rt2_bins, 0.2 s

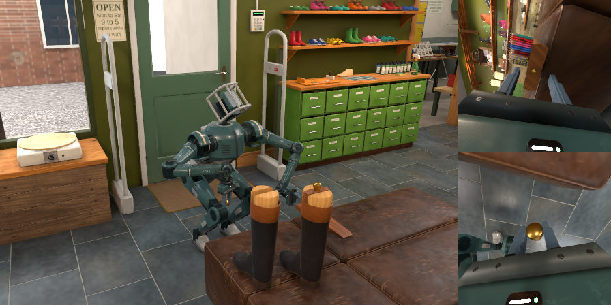R 385 -249 568, 1 0 -100, 27 -96 0, 31. L 491 233 462, 98 -19 -3, -3 0 -100, 58. Base. Camera 1923 -1402 1557, -75 57 -34, 61 80 0

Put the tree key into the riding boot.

0 128 128 128 128 128 128 189 138 125 128 128 128 128 127 128 128 128
